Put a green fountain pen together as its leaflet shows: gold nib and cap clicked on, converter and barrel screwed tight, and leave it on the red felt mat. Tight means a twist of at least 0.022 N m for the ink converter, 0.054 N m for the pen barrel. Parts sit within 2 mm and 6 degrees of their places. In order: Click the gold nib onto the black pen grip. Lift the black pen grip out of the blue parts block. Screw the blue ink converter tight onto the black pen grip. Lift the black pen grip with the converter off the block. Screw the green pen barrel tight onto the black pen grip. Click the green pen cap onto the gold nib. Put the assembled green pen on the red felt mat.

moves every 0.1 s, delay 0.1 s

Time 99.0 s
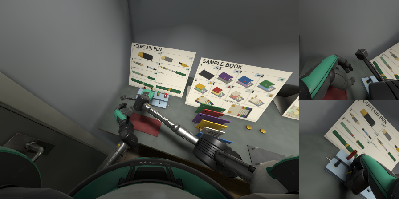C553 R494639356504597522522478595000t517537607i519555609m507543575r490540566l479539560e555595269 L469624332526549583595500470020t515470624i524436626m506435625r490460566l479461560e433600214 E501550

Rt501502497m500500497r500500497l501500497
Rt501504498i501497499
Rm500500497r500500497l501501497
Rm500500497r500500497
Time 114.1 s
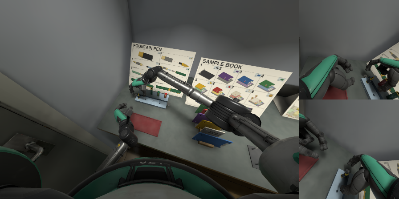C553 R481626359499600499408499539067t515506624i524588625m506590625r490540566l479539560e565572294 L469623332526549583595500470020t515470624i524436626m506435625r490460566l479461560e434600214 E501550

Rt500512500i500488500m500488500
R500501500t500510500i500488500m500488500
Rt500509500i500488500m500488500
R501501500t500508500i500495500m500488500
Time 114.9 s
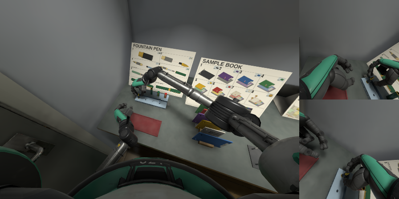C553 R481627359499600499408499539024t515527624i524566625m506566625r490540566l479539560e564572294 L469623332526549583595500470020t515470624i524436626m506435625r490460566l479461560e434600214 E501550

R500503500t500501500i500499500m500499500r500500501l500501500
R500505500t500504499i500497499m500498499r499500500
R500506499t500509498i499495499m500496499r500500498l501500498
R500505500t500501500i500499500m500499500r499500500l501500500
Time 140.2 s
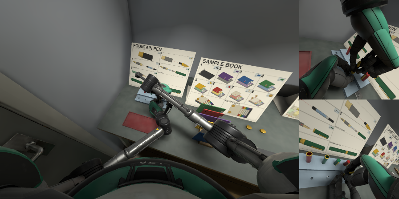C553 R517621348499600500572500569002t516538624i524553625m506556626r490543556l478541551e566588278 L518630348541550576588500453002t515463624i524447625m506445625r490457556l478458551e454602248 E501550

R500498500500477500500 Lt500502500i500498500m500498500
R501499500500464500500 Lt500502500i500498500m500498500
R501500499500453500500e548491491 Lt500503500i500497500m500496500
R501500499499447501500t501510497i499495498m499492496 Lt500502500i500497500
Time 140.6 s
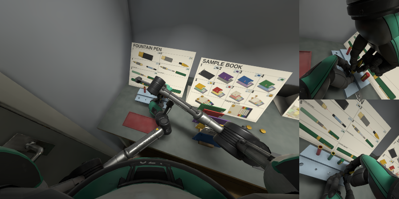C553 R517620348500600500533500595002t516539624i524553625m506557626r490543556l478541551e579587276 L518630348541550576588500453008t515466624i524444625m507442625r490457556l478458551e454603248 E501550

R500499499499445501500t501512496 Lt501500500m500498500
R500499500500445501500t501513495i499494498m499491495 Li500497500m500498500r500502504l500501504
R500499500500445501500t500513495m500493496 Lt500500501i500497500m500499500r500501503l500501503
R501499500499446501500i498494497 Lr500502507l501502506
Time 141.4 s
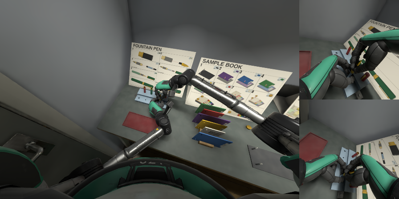C553 R517620348500600499408500538001t516539624i524553625m506557626r490543556l478541551e597571280 L518630348541550576588500453013t515467625i523440625m507439625r490459563l479460557e453603248 E501550

R499498501499445501500 Lr500500502
R499499500499445501500 Lr500500502l500500502
R499499500499446501500 Lr500501501
R500499500500446500500 Lr500501501
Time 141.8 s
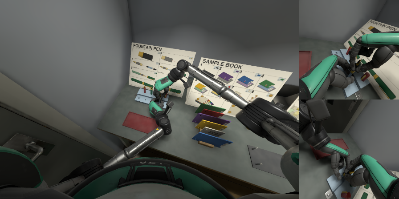C553 R517620348499600499407499464001t516539624i524553625m506557626r490543556l478541551e584568291 L518630348541550576588500453013t515467625i523440625m507439625r490459565l478461559e453602248 E501550

R500499501500445500500i498494499m499491496
R500499501500445499500 Ll501500500
R499499500500447499500
R499499500500456499500
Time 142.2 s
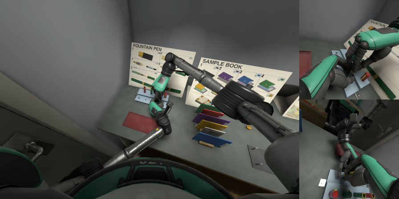C553 R517620348498600499457499410000t516540624i524553626m506557626r490543556l478541551e562559301 L518630348541550576588500453013t515467625i523440625m507439625r490460566l479461559e454602248 E501550

R500500500500468498500
R501500500500482498500
Rt502510497i499495498
Rt501509497i499496498m500492496
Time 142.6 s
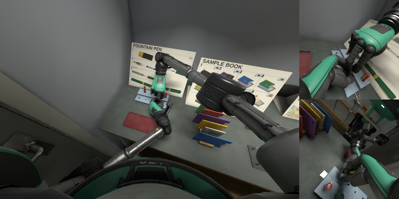C553 R517620348499600499486499401000t516540624i524553626m506557626r490543556l478541551e553556302 L518630348541550576588500453013t515467625i523440625m507439625r490460566l479461559e454602248 E501550

Rt501508497
Ri499497498m500493497
R500500500500501500500t501511497 Lt500493500i500504500m500505500
R500501500500502500500i499496499
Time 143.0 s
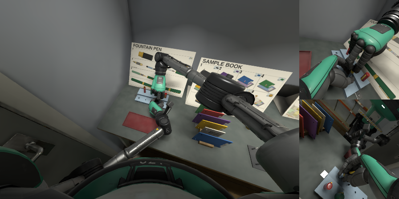C553 R517620348500600499486499401001t516539624i524553625m506556626r490543556l478541551e552556302 L518630348541550576588500453011t515466625i523440625m507440626r490460566l479461559e454602248 E501550

R500501500500503500500 Li500505500m500506500
R500501500500504500500t501510496i498495498m500492496 Lt500498499i500505500
R500500500500504500500 Li500505500m499501499
R500500500500504500500 Li500505500
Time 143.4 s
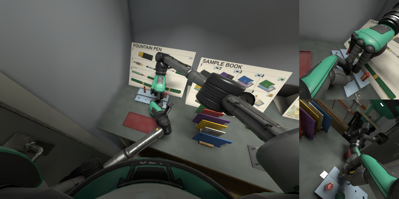C553 R517621348500600499481499402000t517539624i524553625m506556626r490543556l478541551e553556302 L518630348541550576588500453004t514463625i524446626m507443626r490460566l479461559e453602248 E501550

R500500500501509500500t500510496i498495498m500493497 Lt501489497i499502499m499505498
R500500500501519500500e523505498 Lt502483495i499504497m500508497r500500497l500500497
R501500499500533500500 Lt503478493i498507496m500510496
R502500499500546500500t500512496i499493498 Lt502480493r500500497
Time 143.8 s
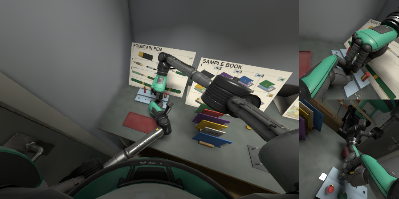C553 R516621348500600499457500410001t516539624i523553625m506557626r490543556l478541551e562559301 L518630348541550576588499453001t515460625i524446625m507444626r490460564l479461557e454602248 E501550

R502501499500556501500t501514495i498493497m500491496 Lm499510495r500500497l501499498
R502500500500560501500t501515494i498492497m500490495e561523471 Lt502482493l501499498
R501500500500560501500 Lr500500497l501499498
R501500499501560500500 Lr500500497l500500498
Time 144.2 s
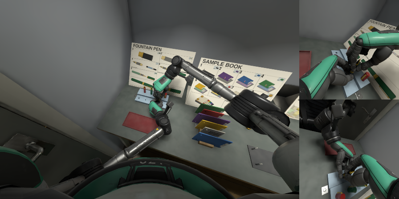C553 R517621348500600499405499468000t516540623i524553625m506557626r490543556l478541551e584567291 L518630348541550576588500453000t515460625i524446625m507444626r490460561l479460555e453602248 E501550

R501500499501559500500
R500500498501557501500 Lr500499497l500500498
R500500499501555501500e522510474
R500501499501555501500
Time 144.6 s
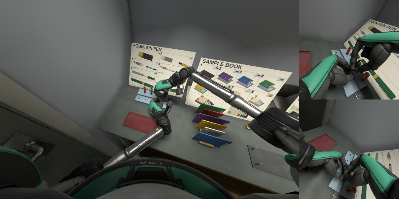C553 R517620348499600499411500545000t514540623i524551625m506558626r490543556l478541551e598571279 L518630348541550576588500453000t514460625i524446625m507443626r490459558l479460553e453602248 E501550

R500500500501555500500t504514495i498494498m500488494 Lm499511495r499499499l500499499
R499500500500557500500
R499500500500559500500
R499500500501560500500t505515494i499497498 Lt504483494m498513494r500499499l500499499
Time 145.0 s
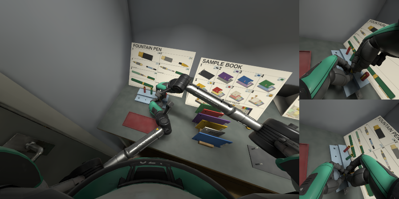C553 R517620348498600499468500595000t514539624i523549624m507558626r490543556l478541551e595579274 L518630348541550576588500453001t513459624i524445625m507442627r490458557l478459552e453602248 E501550

R499500501501560499500
R499500501500561499500
R500499501500558499500t507516494i500499500 Lt506483494m500514493r500499500
R499499500500548499500e453505512
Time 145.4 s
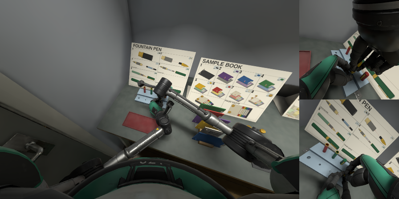C553 R517621348497600501548501588000t515540623i523548623m508560626r490543556l478541551e575588276 L518630348541550576588499453001t512460624i524446625m506442627r490458556l478458551e454602248 E501550

R499500499500534498500i500501501m498484493
R500500499499518498500t504510497i500503501m498486494
R501500499499507499500
Rt504512496m498486493 Lt507482493m497514492
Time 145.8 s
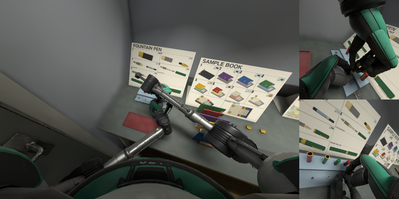C553 R517621348499600501573500568000t517539624i523548624m507558626r490543556l478541551e566588279 L518630348541550576588499452000t513460625i523447625m508443627r490457556l478458551e454602248 E501550

R500500500t503514495
Rt503515494i500501500 L497500500500500501500
Rt501507498m499494498 Li499504498
Rt499500500i500499500m500501500
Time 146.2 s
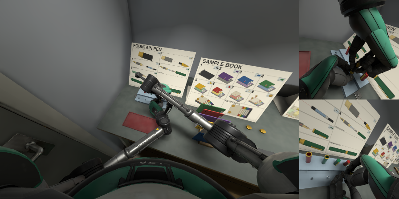C553 R517621348499600500573500568000t518539624i523549624m507558626r490543556l478541551e565588279 L518630348541550576588500452000t514460625i523448624m504444626r490457556l478458551e454602248 E501550

Rt499498500i500501500m500501500
Rt500498500i500502500m500502500
Rt500499499i500504500m500502500
Rt501498500i500505501m500504500
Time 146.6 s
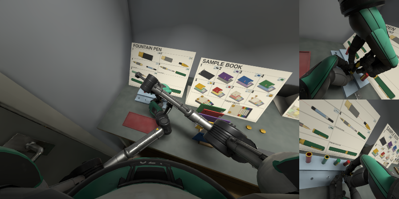C553 R517621348499600500573500568004t517535625i523549623m507560626r490543556l478541551e565588279 L518630348541550576588500452000t515461625i523449624m504444625r490457556l478458551e453602248 E501550

Rt499494500i501513502m500505500r500500503l501498502
Rt499494499i501514501m500503499r500498506l501498505
Rt498496499i501512501r500499504l500499504 Lt502482493i499503499m501511494
Rt498498499i500504500r500498505l500499503
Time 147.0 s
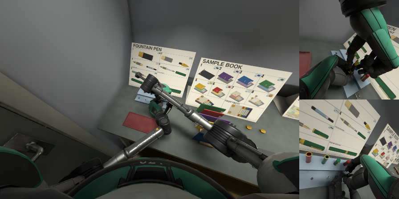C553 R517621348499600500573500568022t517527624i524564625m507564625r490542561l479539555e566588279 L518630348541550576588501453000t517460625i523448624m505445624r490457556l478458551e453602248 E501550

R500499499t497500500i500499501m499499500r500498503l500500502
R501499499r500498503 Lt500482493
R502499498t498502500r500500502l501500502
R502499498t499503500r500500502
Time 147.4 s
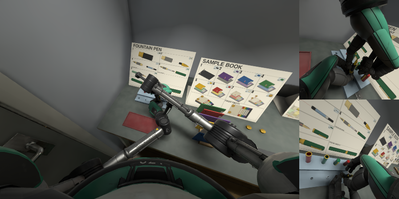C553 R518621347499600500573500568022t514526624i524563626m506563625r490540564l478539557e566588278 L518630348541550576588500453000t517459624i523448624m506445624r490457556l478458551e453602248 E501550

Rl501500502 Lt499483493
R501500499t500503500 Li499505498
Rt501503500
Rt501503500l500500501
Rt501503500
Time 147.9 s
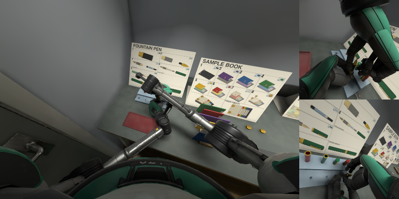C553 R518621347499600500573500568020t514528624i524563626m506563625r490540566l479539559e567588278 L518630348541550576588500453000t516459624i523449624m506445625r490457556l478458551e453602248 E501550

Rt501503500
Rt502503500
Rt501502500i500495500m500496500 Lt498483494
R499499500i500494500m500495500
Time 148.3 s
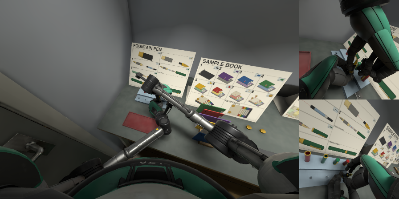C553 R518621347499600500573500568019t514530625i524563626m506563625r490540566l478539559e567588278 L518630348541550576588500453000t516459624i523449624m506445625r490457556l478458551e453602248 E501550

Rt501501500i500493500m500495500
R498500499i500493500m500495500
R498500499i500493500m500495500
R498500498i500494499m500495499
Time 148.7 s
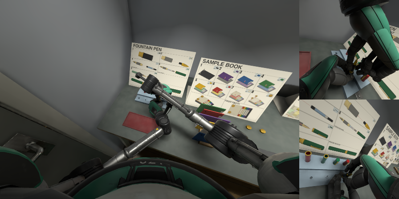C553 R517621347499600500573500568011t514529625i524555626m506557626r490540566l478539559e566588278 L518630348541550576588500453000t516459625i523449624m506445625r490457556l478458551e453602248 E501550

Rm500494499
R499500499t501508498i499496498m500499499
Rt501514496i498495498m500498498r500501498l501500498 Lt498484494m499511495
Rt502519494i498492497m500497497r500500497
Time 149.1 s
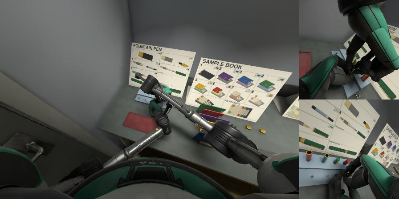C553 R517621346499600500573500568006t514531625i524552626m506552625r490540566l478539559e566588278 L518630348541550576588500452000t516459625i523449624m506445625r490457556l478458551e453602248 E501550

R500499500t503516495l501500497
Ri497488496m500497499r500500497l501500497 Lt497486495i499503499m500510496
Ri496487495m500498500r500500497 Lt497485494i499504499m500511495
Rt504513496m500498500l500500498 Lt497484493i499505498
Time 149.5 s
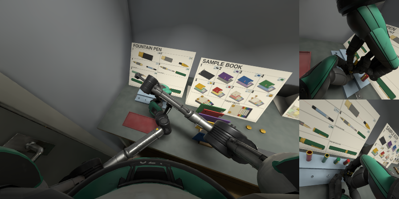C553 R517621346499600500573500568001t513535624i525553627m506548622r490540562l479539556e566588278 L518630348541550576588500453000t515460625i523448624m505445625r490457556l478458551e453602248 E501550

Rt505515496i496486495r500500497l500500498 Lt497489496i500503499m500509496
Rm500498499l500500498 L500500499t497488495
Rr500501497l500501498 Lt498494498i500501499m500504498
Rl500501498 Lt500499500i499500500m499500500
